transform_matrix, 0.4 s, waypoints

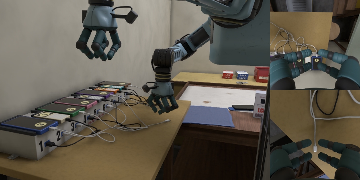R 296 -49 888, 2 2 -100, 82 -57 0, 13, tips 19 -15 109, 19 15 109, -19 15 109, -19 -15 109. L 372 275 1128, 7 0 -100, -1 100 0, 13, tips 19 14 109, 19 -14 109, -19 -14 109, -19 14 109. Base. Camera 79 779 1199, 36 -90 -24, -93 -37 -1
right matrix: 0.572 0.820 0.017 0.296 0.820 -0.572 0.025 -0.049 0.030 0.000 -1.000 0.888; gripper: 0.013; thumb: 0.019 -0.015 0.109; index: 0.019 0.015 0.109; middle: -0.019 0.015 0.109; ring: -0.019 -0.015 0.109
left matrix: -0.998 -0.007 0.070 0.372 -0.007 1.000 0.000 0.275 -0.070 -0.001 -0.998 1.128; gripper: 0.013; thumb: 0.019 0.014 0.109; index: 0.019 -0.014 0.109; middle: -0.019 -0.014 0.109; ring: -0.019 0.014 0.109
base: 0.000 0.000 0.000

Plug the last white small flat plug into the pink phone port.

right matrix: 0.571 0.820 0.017 0.297 0.820 -0.572 0.025 -0.049 0.030 -0.001 -1.000 0.841; gripper: 0.012; index: 0.019 0.014 0.109; ring: -0.019 -0.014 0.109
left matrix: -0.998 -0.008 0.070 0.372 -0.008 1.000 0.000 0.275 -0.070 0.000 -0.998 1.128; thumb: 0.019 0.015 0.109; index: 0.019 -0.015 0.109
